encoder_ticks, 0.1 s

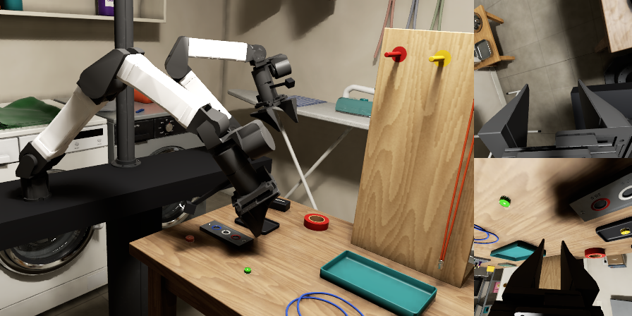R joints 33 42 78 26 79 -15, 504 12 62, 36 47 -81, -78 63 1, 26. L joints -60 -44 136 66 80 115, 215 431 192, 33 24 -91, -8 -96 -28, 75. Camera 1089 -613 493, -69 66 -30, 67 74 6
2420,2526,2933,2339,2944,1881,26,1367,1551,3592,2794,2961,3353,75

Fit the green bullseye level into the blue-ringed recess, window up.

2371,2568,2861,2404,2960,1880,26,1367,1551,3592,2794,2961,3353,75
